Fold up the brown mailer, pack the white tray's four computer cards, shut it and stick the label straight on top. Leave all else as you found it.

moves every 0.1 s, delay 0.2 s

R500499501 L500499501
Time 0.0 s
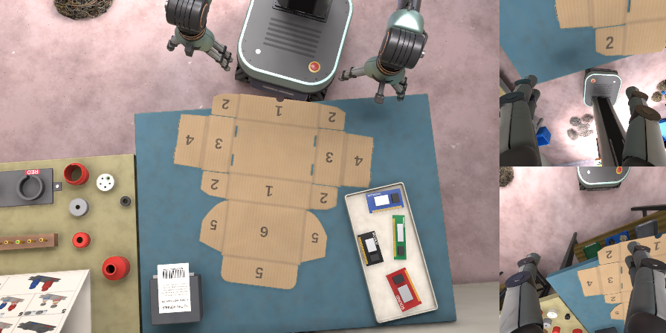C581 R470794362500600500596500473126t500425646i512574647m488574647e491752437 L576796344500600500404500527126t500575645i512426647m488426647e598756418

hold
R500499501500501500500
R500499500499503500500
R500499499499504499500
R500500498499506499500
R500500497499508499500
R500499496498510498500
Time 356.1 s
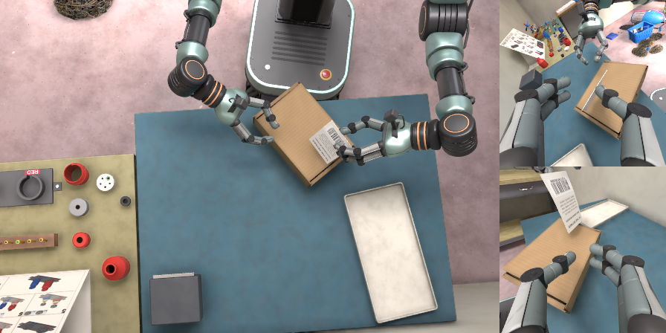C581 R513793315580543458456495411020t500481645i512518647m488518646e478786416 L554773305412547504527543586036t500527646i512474647m488474647e614773377

B474550476
B474551475
B476548476
B480539481
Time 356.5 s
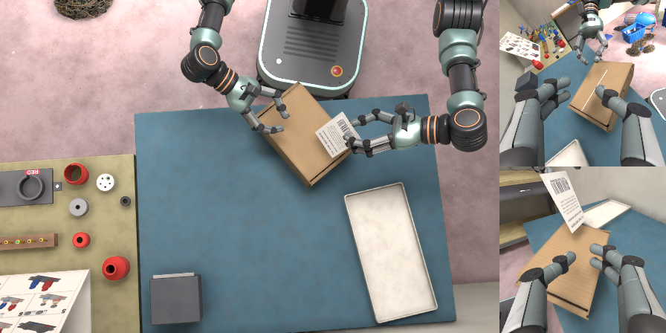C581 R526792326577544453450494414020t500481645i512518647m488518646e496787429 L566772313412546510532544584036t500527646i512474647m488474647e629773381

B486526486
B494511494
hold
Lt500500499
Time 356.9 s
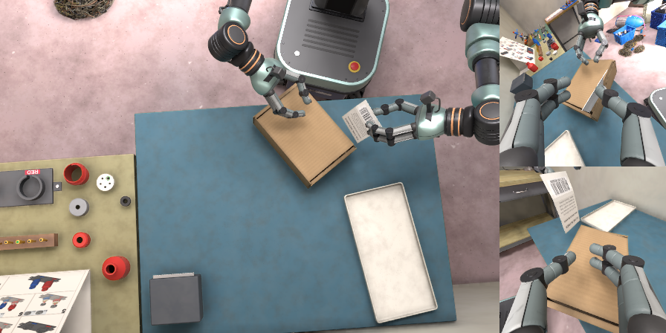C581 R533793331574544450446494416020t500481645i512518647m488518646e508786435 L573773317412546514536544582036t500527646i512474647m488474647e638773382

hold
hold
hold
hold
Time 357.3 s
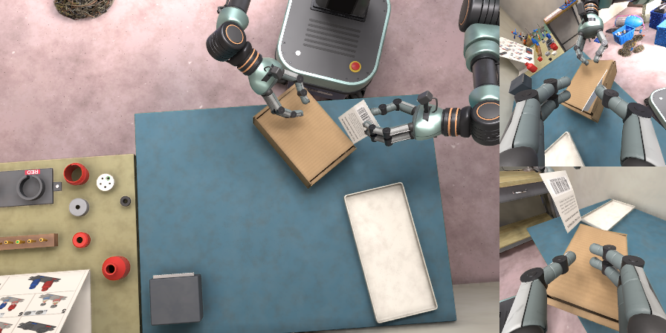C581 R531793330575544450447495416020t500481645i512518647m488518646e507786435 L571773316413547513536544583036t500527645i512474647m488474647e638773382

hold
Lt500500501
hold
hold
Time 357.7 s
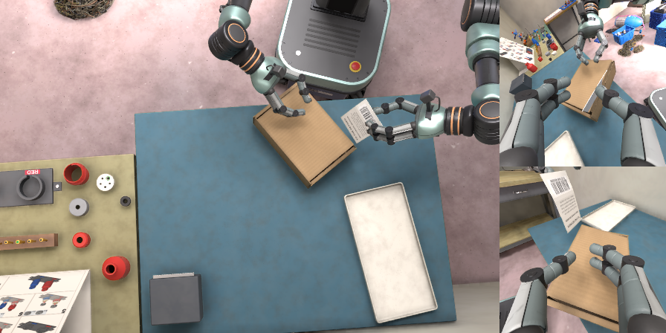C581 R532793331575544450447495416020t500481645i512518647m488518646e508786435 L572773316412546513536544583036t500527645i512474647m488474647e638773382

hold
hold
hold
hold
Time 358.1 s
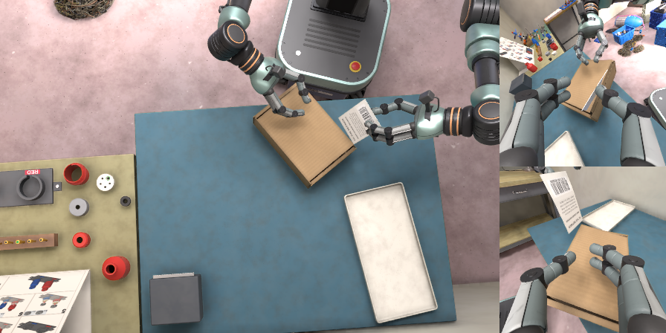C581 R532793331575544450447495416020t500481645i512518647m488518646e508786435 L572773316412546513536544583036t500527646i512474647m488474647e638773382

R517503501502496501500
R533507501503492501500
R536511501503491501500
R529515501503493501500
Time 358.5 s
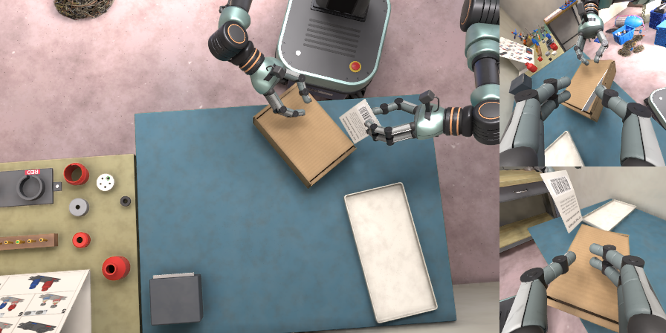C581 R536794331576545453450496414020t500481645i512518647m488518646e512786432 L571773316413547513536544583036t500527646i512474647m488474647e638773382

R516516502502496500500
R505515502 Lt500500499
R500514502
R500513502
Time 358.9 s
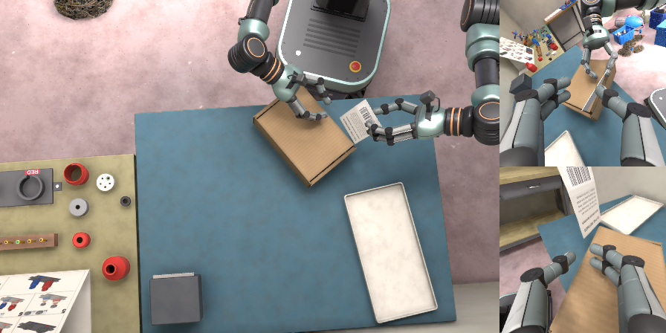C581 R546801331580547461457498410020t500481645i512518647m488518646e518786430 L572773316412546513536544583036t500527646i512474647m488474647e638773382

R500512502
R500514502501500501500
R500510502
Lt500500501
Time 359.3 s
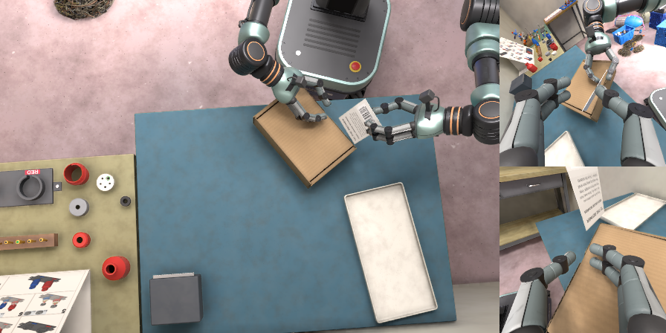C581 R546805331580546461457498410020t500481645i512518647m488518646e518786431 L572773317412546513536544582036t500527645i512474647m488474647e638773382

hold
R500506502m500500501
hold
Rm500501502
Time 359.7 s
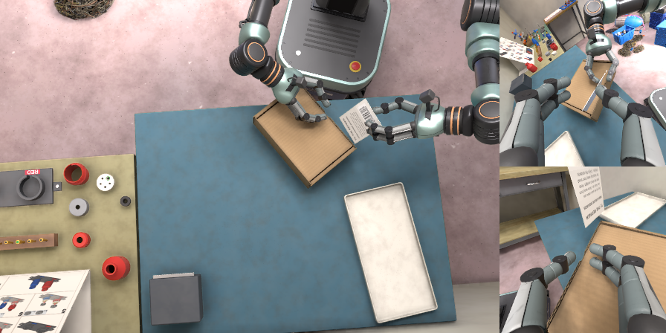C581 R546805331579546461457497410020t500481645i512518647m488518646e518787431 L572773317412546513536544582036t500527646i512474647m488474647e638773382

Rt500499500i500501500m500502502
R499498503501500500500t500490500i500509500m500512502
R496485505500501501500t500482500i500518500m500524501
R492480509495502504500t500482500i500518500m500528500 L489500499500499500500
R488485517488504506500m500515499 L472500497500497500500
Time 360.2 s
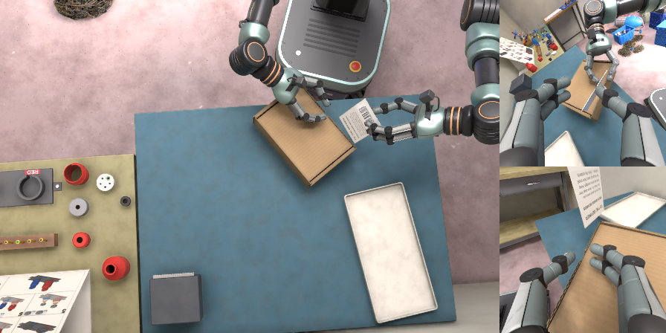C581 R546805332579547461457497410029t500476646i512522647m488522647e518787432 L572773316412546513536544583036t500527646i512474647m488474647e638773382

R486495523484505508500m500503499 L460500496500495500500
R485499524483506508500m500496500 L456500496499495500500t500500499
R485500523483506509500 L455502494500495500500
R486500521483505508500m500498500 L457502493500495500500
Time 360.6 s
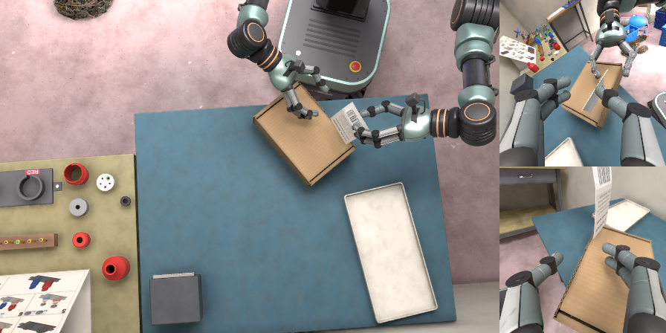C581 R541800338572546448453478415061t500461645i512537647m488541647e517791446 L560773314412546510532544584036t500527646i512474647m488474647e627772382

R490500516487504506500 L459503493500495500500
R496500508494502503500 L462504494499495500500
L471509496499496500500
L485514498t500500501
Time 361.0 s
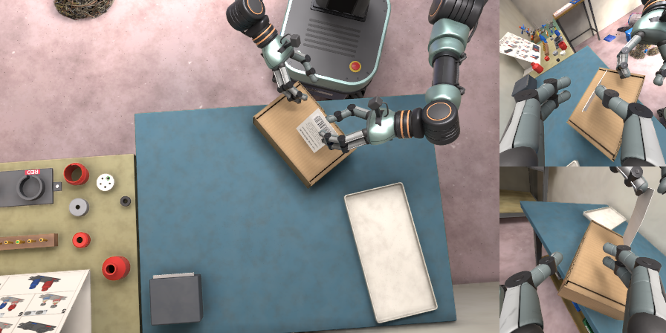C581 R536800345564541434451456425060t500461645i512538647m488538647e515793460 L540775311411546503526544586036t500527645i512474647m488474647e615768382

L499516502500499500500
L507515507
L511514511
L513513512
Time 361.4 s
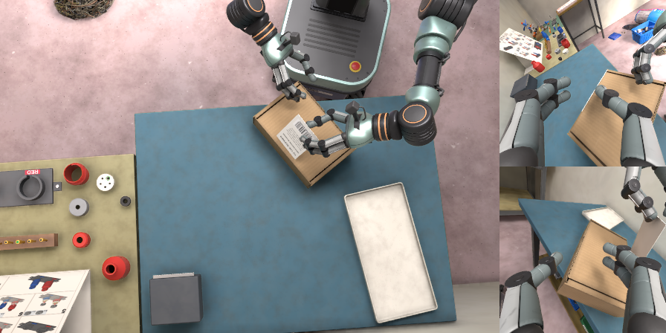C581 R536800345564541434451456425060t500461645i512538647m488538647e515793459 L536780310411546501524544587036t500527646i512474647m488474647e614770384

L513513511
L513513511
L512514510
L511515509
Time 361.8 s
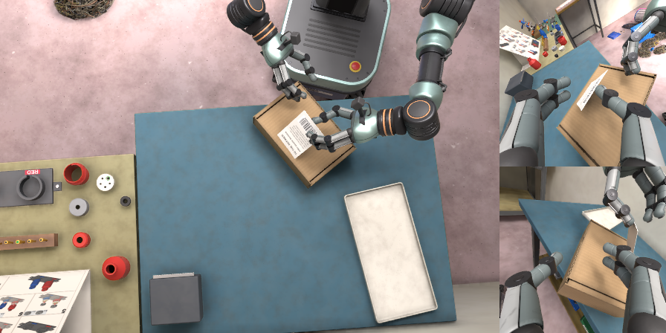C581 R536800345564541434451456425060t500461645i512538647m488538647e515793459 L541786315411546501524544587036t500527646i512474647m488474647e617775389

L510516508
L510516508
L507512506t500499499
hold
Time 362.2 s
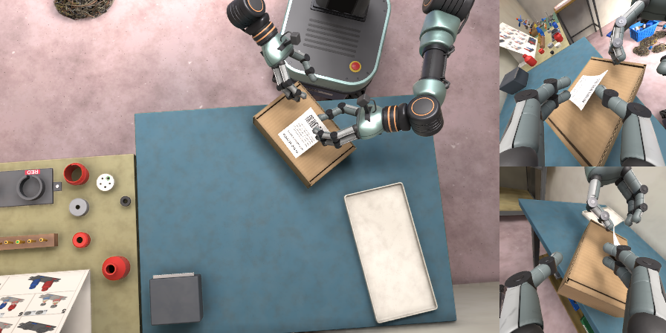C581 R536800345564541435451456425060t500461645i512538647m488538647e515793459 L546793318411546501524544587036t500527646i512474647m488474647e620779393

L501501502
hold
Lt500501500
hold
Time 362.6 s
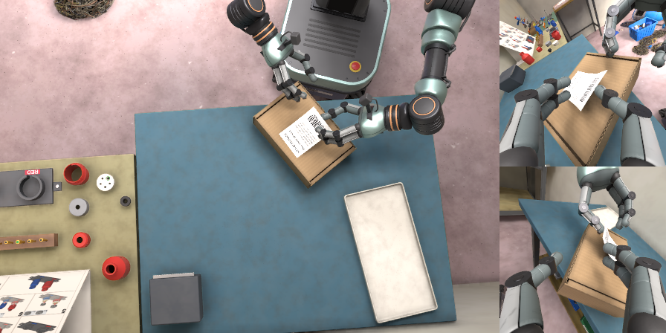C581 R536800345564541435451456425060t500461645i512538647m488538647e515793459 L547796319411546501524544587035t500526645i512474647m488474647e621780394

R503501497 L500500502
R506504492 L499502505500500499500
R508506488 L500506506t500501501
R509506487 L502509505
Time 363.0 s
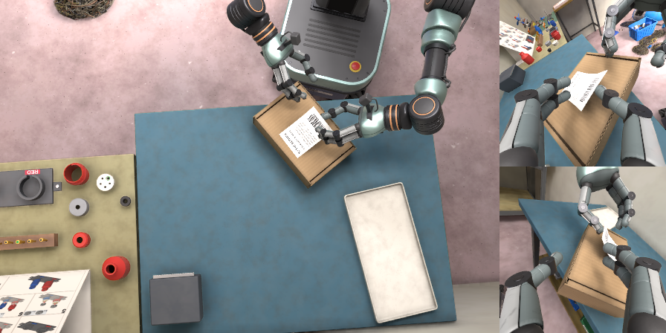C581 R537801343564541434451456425060t500461645i512538647m488538647e517793458 L547796320412547501524544587036t500527645i512474647m488474647e620780395

R507504491 L503508503
hold
Lt500499500
hold
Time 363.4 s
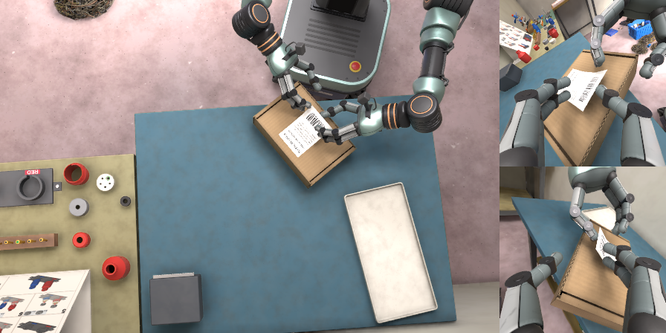C581 R539803339564541435451456425060t500461645i512538647m488538647e521793454 L547799321412547501524543587037t500528646i512474647m488474647e621781396

Rt500501500i500499500m500499500
R503500495t500503500i500498500m500498500 L501502501
R507501487t500508499i500494499m500494499 L502506502
R510503482t500504500i500497500m500497500 L502509502
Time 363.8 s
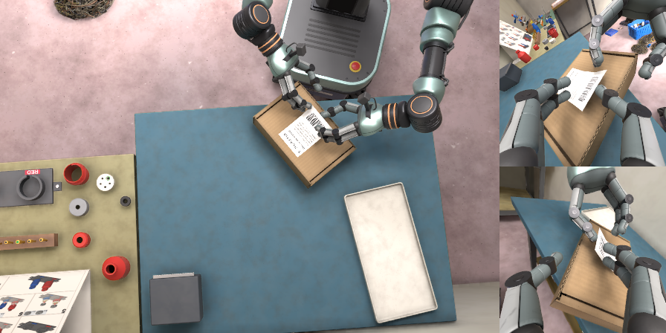C581 R539803339564541434451456425058t500462645i512537647m488538647e521793453 L547800321412547501524544587036t500527646i512474647m488474647e621781396

R510505483t500499500i500501500m500500499 L502509502
R507507487m500502500 L502506502
R505509492i500502500
R502509496 L501500502t500499499
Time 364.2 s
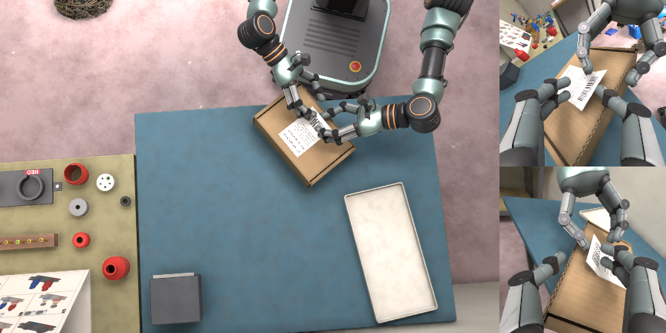C581 R543805332564541435451456425053t500465645i512535646m488535646e525792447 L548803321412547501524543587036t500527646i512474647m488474647e621782397

R501508499
R501507500
R501508500
R501507500 Lt500501500
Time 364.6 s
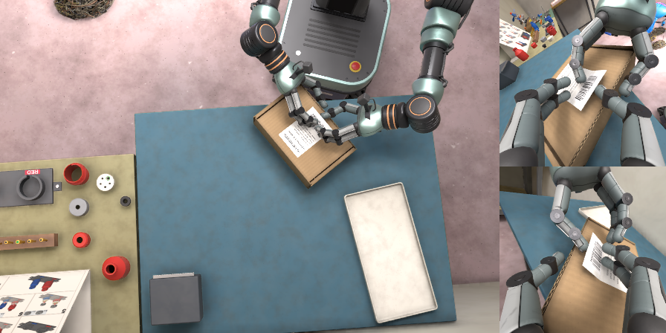C581 R544809330564541434451456425056t500463645i512536646m488536646e525792446 L548804321412547501524544587035t500526645i512474647m488474647e622782397

hold
Rm500498501
hold
hold
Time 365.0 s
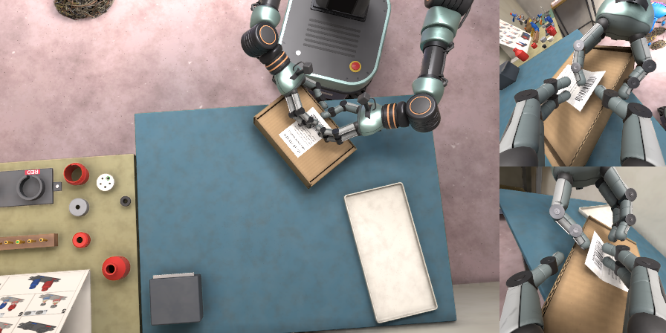C581 R544810330563540434451455426057t500463645i512536646m488538646e525792446 L548803322412547501524544587036t500527645i512474647m488474647e622782397

Rm500495500
Rm500494500
hold
Rm500493500 L502499502
Rm500492500 L503499503
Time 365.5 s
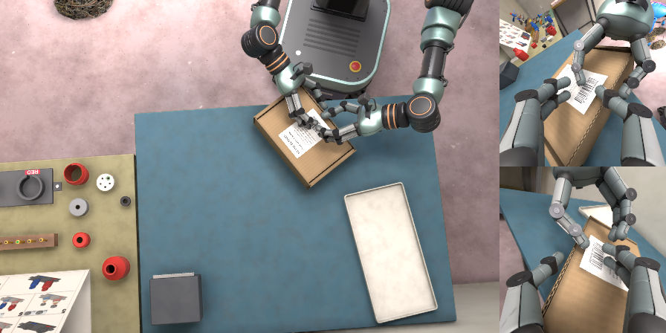C581 R544810330563540434451455426057t500463645i512536646m488539647e525792446 L548803322412547501524544587036t500527645i512474647m488474647e622782397

L504499504
Rm500491500 L504498504
L504498503
L504498503
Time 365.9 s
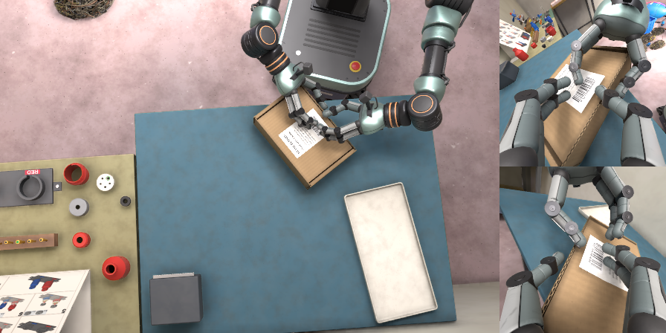C581 R544810330563540434451455426057t500463645i512536646m488539647e525792446 L549803323412547501524544587036t500527645i512474647m488474647e623783399

Rm500490499
hold
Rm500490499
Rm500489499
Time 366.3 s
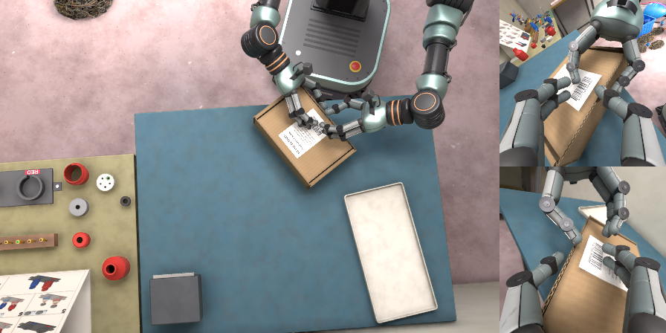C581 R544810330563540433451454426057t500463645i512536646m488538647e525792446 L550803324412547501524544587036t500527645i512474647m488474647e623783399

L502497499
Rm500489499 L508489495
Rm500488499 L515481490
L523477484500502500500
R500505501 L529476479500504500500
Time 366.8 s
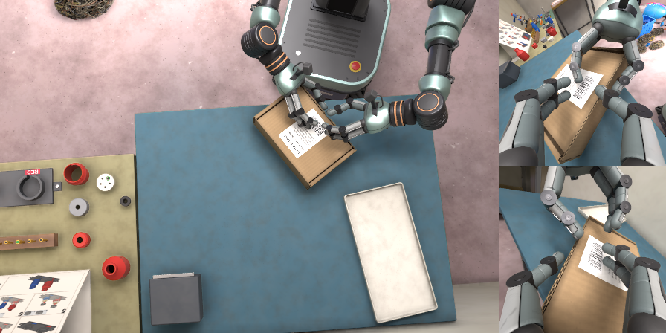C581 R544810330563540433451454426057t500463645i512536646m488538647e525792446 L553799322412547501524544587036t500527645i512474647m488474647e625782397

R494505498502496500500m500487498 L533478476500505500500
R487505494502492500500 L533479475500505500500
R482506492503490500500 L533479475500505500500
R480506491503489499500 L532479474500505500500
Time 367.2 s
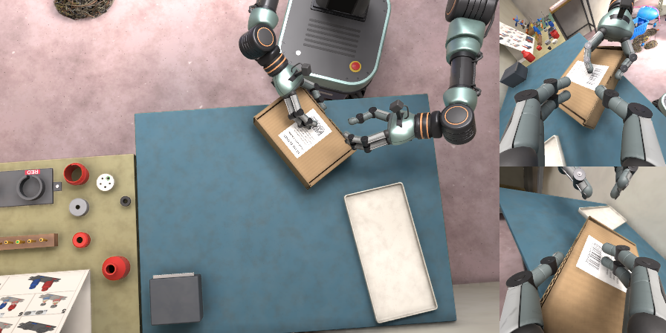C581 R542810328567540437455454424056t500463645i512536646m488534646e521791442 L566790313412547507530544585036t500527645i512474647m488474647e634776385

R480506490503489500500m500491499 L533478474500505500500
R481506490503489500500m500492499 L530480477500504500500
R482506490503489500500 L519487486
R482507489503489500500 L506496495500501500500
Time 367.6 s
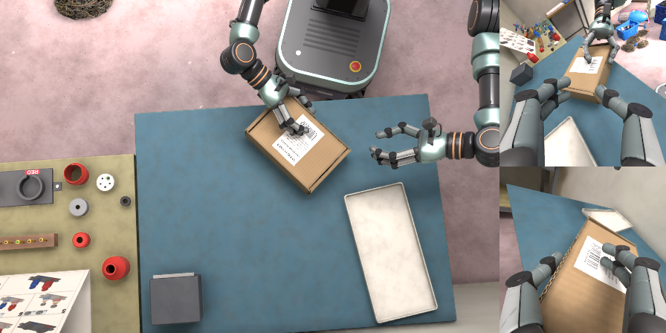C581 R534809324576539449468454417056t500462645i512536646m488534646e512786432 L581781302412547513535544583036t500527645i512474647m488474647e641765373

R482507488503489500500m500493499 L499500500
R483507488503489501500
R484506489503490501500m500493500
R486506489503491501500m500493500
